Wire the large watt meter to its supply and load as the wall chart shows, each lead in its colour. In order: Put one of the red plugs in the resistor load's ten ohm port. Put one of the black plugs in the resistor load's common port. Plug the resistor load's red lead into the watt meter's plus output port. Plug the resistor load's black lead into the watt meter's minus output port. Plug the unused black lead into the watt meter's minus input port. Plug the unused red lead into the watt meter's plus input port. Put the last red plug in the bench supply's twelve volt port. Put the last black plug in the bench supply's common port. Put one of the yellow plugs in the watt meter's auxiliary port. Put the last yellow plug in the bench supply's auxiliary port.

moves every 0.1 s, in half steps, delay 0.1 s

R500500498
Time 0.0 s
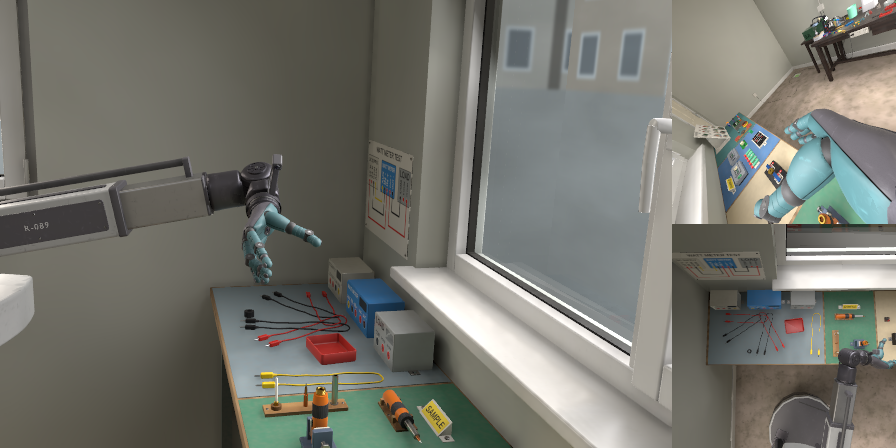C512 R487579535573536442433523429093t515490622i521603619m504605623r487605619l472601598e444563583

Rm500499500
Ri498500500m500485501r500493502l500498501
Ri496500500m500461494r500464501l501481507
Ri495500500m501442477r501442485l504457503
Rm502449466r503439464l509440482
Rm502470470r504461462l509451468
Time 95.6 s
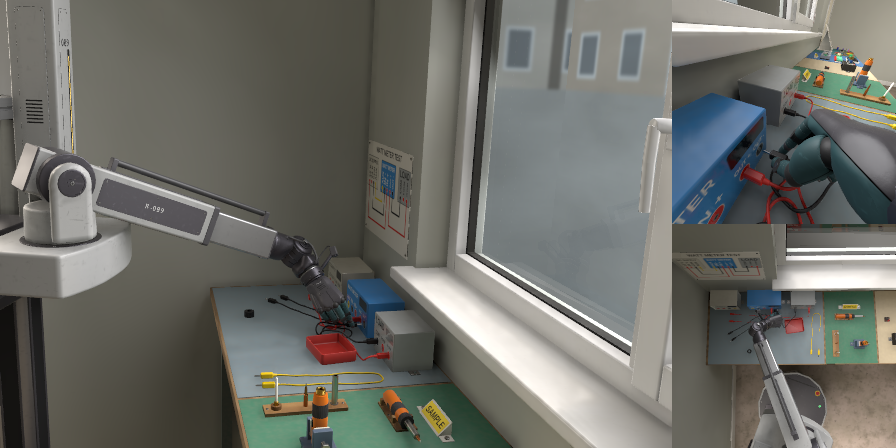C512 R518661678552584515529500404000t518541622i516564622m507533571r492529564l483531557e463612682

R508500500
R506500499
R506500499
hold
hold
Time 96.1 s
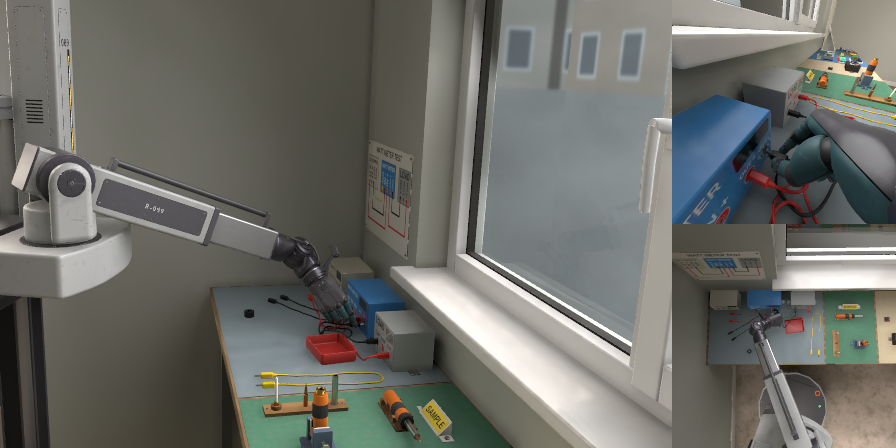C512 R520661678552584516529500404000t517541622i516564622m507533571r492529564l483531557e464612682

Rt500510496i501490498
Rt501512495i502489497m500500499l501500500
Rt501514494i502487497
Rt501515493i502485496
Rt501513495i502487497
Rt500507497i501492498
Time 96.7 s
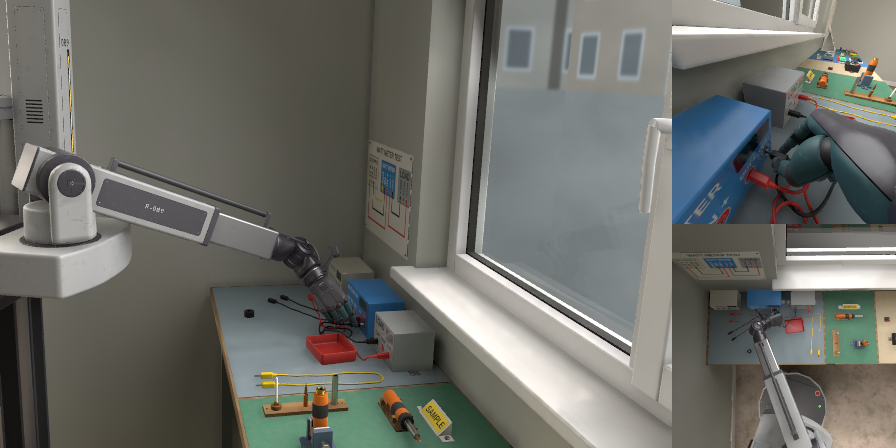C512 R520661678552584516529500404000t517542622i516564622m507533571r492529564l483531557e464612682

R504500499500504500500
R506502501500510500500l501500501
R508502502500512500500t501510496i501490498
R510502500500512500500t502512496i502488498
R508502500t502513495i502486497
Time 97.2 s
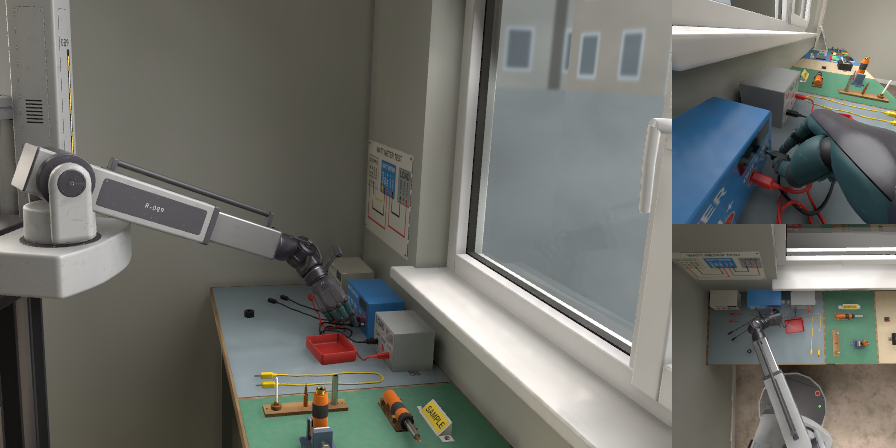C512 R521662678553584511521499402000t516542622i515564622m507533571r492529564l483531557e466612685

Rt504514494i503484496
Rt505516493i503482495
Rt505517492
Rt504521490i503478493
R506502501502502500500t507535478i507463483m500500502r499500500l501500502
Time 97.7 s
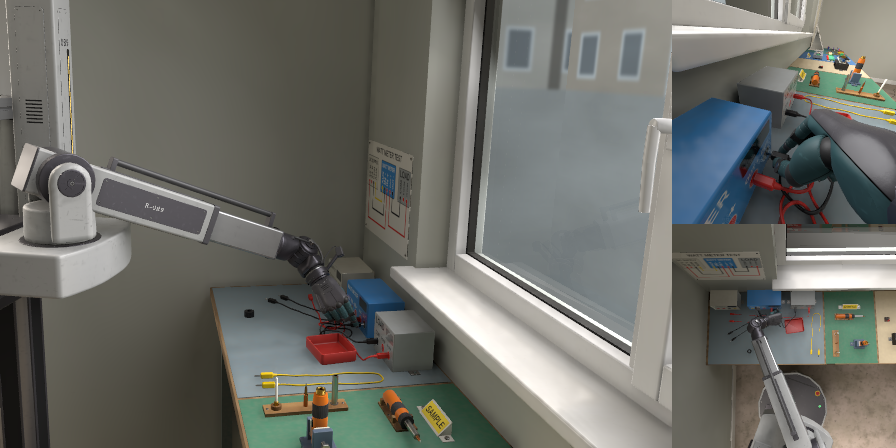C512 R521662678553584510521499402000t516542622i516563622m507533570r492529564l483531557e467613686

R506502501502504500500t510545464i512451470m500500501
R506500501500506500500t510546463i512450469r500500499l501500501
R505500503500506500500m500499499r500500498
R507502504500514500500t509543465i512449468
R511502505500524500500t509541466i513447467
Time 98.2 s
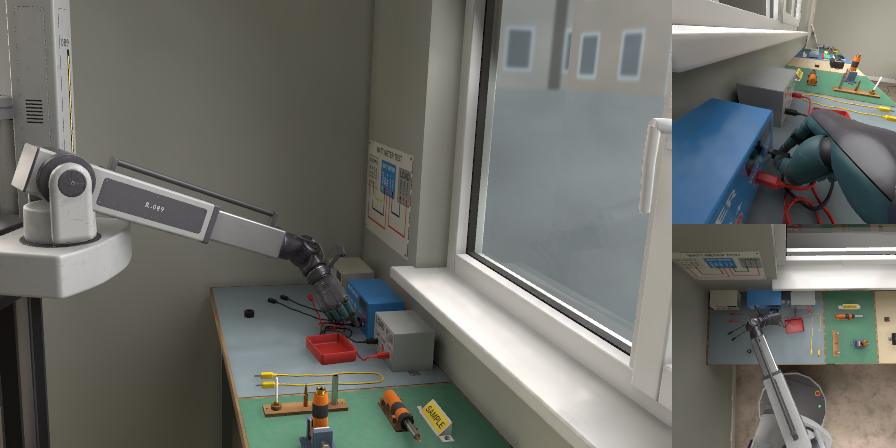C512 R521662679554584508515500401000t516546621i515565623m507533571r492529565l483531557e468613688

R513502505500530500500
R517502506500532500500
R518502504500526500500t511538469i513445466m500500499l501500500
R518504504500518500500
R518504504502510500500t513536472i514443465
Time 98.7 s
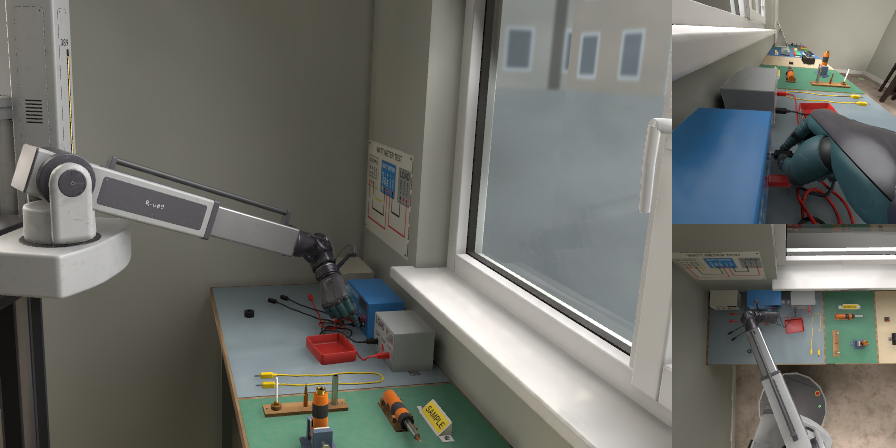C512 R523662681554584494490499401000t512549618i515568623m506533571r492529565l483531557e476613697

R519504507
R519504507t512538468i512444468
R521504507
R519502507t513535470
R515502506
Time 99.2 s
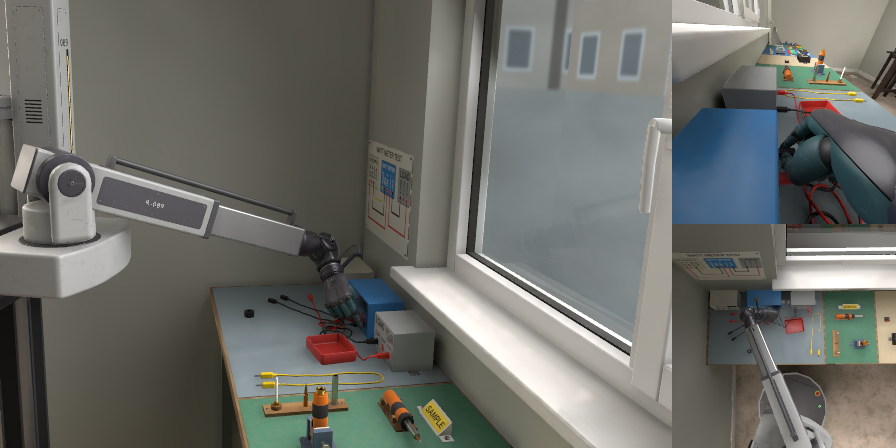C512 R525662682553584492487499401000t509553616i516571623m506533571r492529564l483531557e480614699

R512502503t514533473i512441467
R513500499
R511500498
R508502500
R504502499500496498500
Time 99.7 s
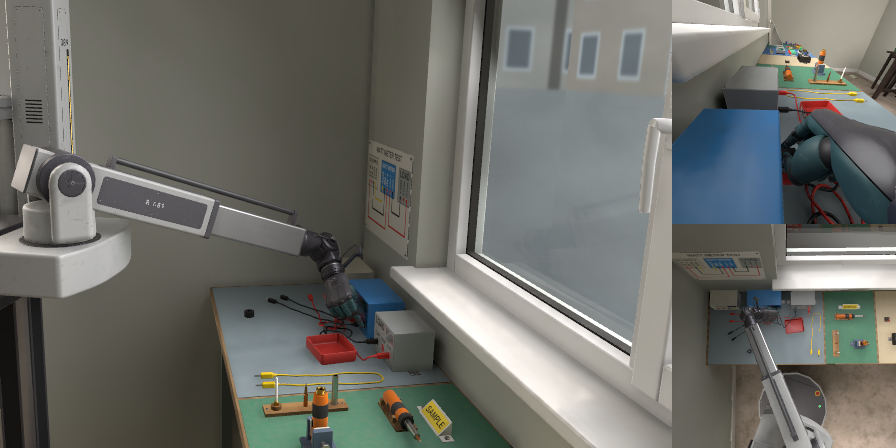C512 R525662682554584492487500401000t509553616i515571623m505533571r492529564l483531557e481614699

R501502496500494498500
R503502497500496500500
hold
hold
Rt508521487i505464489l500501500
Rt501502499i500497500m501500500r500500499l500501500
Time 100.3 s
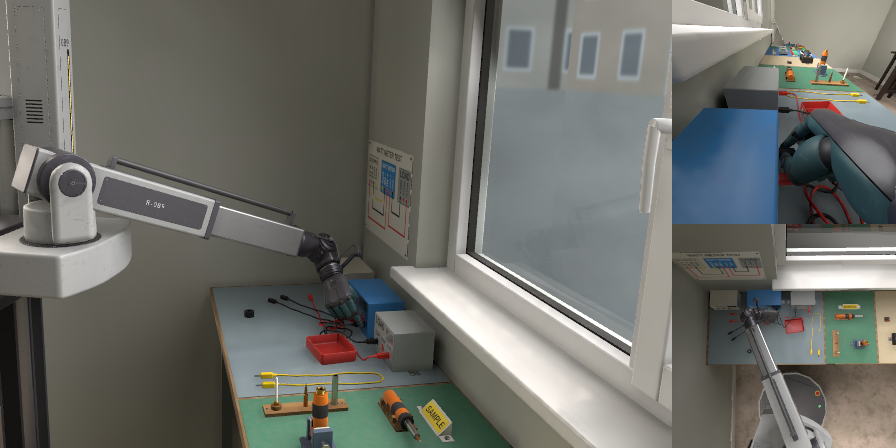C512 R525662682554584493489499401000t510553616i516571623m506533571r492529564l483531557e479614698

Rt500500499i500501500m500501500r500500501l500499500
R504502499t500501499i500502500m500501500r500500501l500499500
Rt500501499i500501500m500500499
Ri500501500m501500500
Rt500498500i500504500r500500499
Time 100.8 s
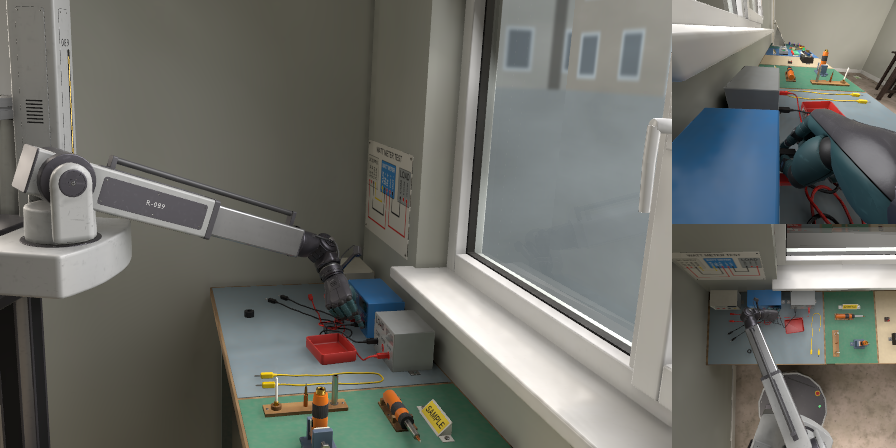C512 R525662681554584494489499401000t510549617i516573623m505533571r492529565l482530556e479614698

Rt503488502i500505499m501501507r500500504l501499504
Rt505480504r500499506l500501508
Rt504477504i499500500m500502511r499502509l500501507
Rt505475505i499498500m500501505r499502507l500502509
Rt506474505i500497500m500501507r499502505l500501506
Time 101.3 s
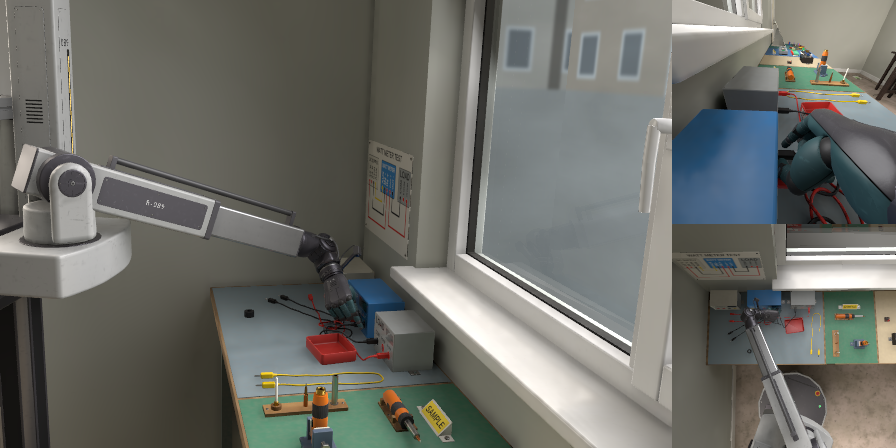C512 R525662681554584493489499401000t512541617i515578623m506535580r492529572l482531564e479614698

Rt507472506i500497500m500501505l500501506
Rt507471506i500497500m500501505r500501502l500501502
Rt508469506i500497500m500501503l500501502
Rt508467506i500497500l500501502
Rt509465505i500497500
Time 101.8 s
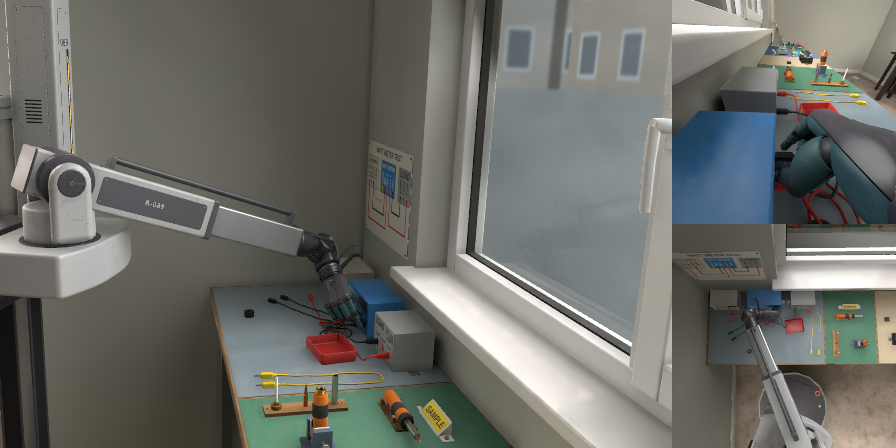C512 R524662680554584493489499401003t513537618i515572623m506536586r491532578l482532570e479613697

Rt510464505i500497500
Rt510462504i500497500
Rt511461504
Rt511459503i500498500
Rt512457502
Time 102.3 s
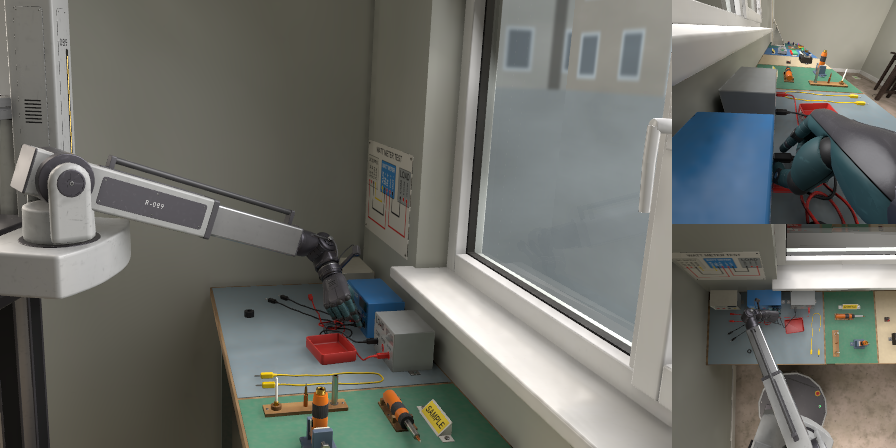C512 R524661680553584494489500401002t514535620i515569623m506536587r492532578l482532570e479613697

R511506513t513458502
Rt512460502
Rt509462502
Rt507464502
Rt505466502
Rt508467502
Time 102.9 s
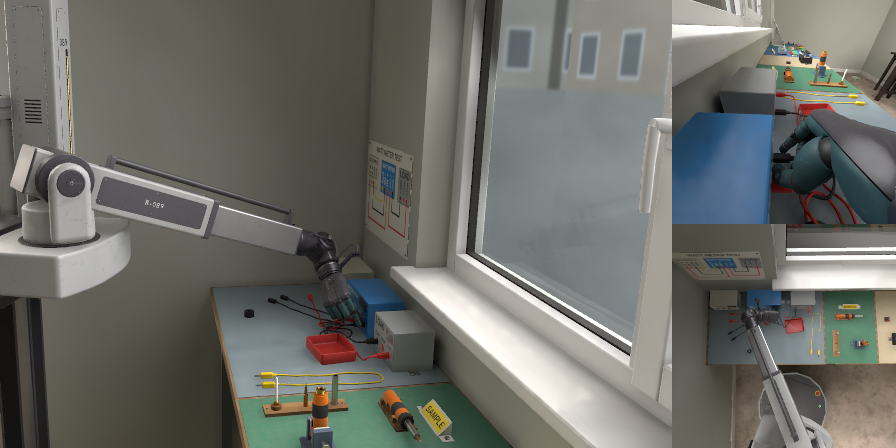C512 R524661680553584494489500401003t513534621i515568623m506536587r492532578l482532570e479613697

Rt503468502
Rt506469502
Rt506470502
Rt505471502
Rt504472502
Rt504473503
Rt504474503
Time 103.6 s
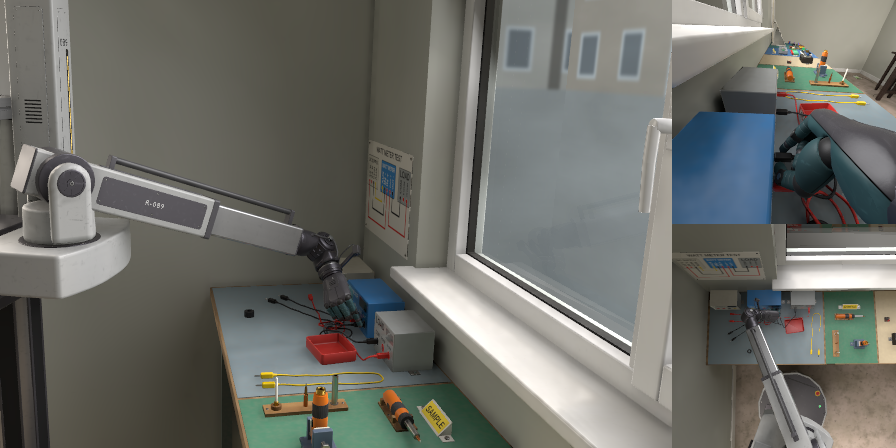C512 R524661680554584494489500401002t513536617i515568623m506536587r492532578l482532570e479613697

Rt502475504
Rt502476503i499500500
R507508506500494500500t500476504
R500506500500478500500t501477504
R494506492500466500500t502479504i500499500
R487504487498462500500t503480504
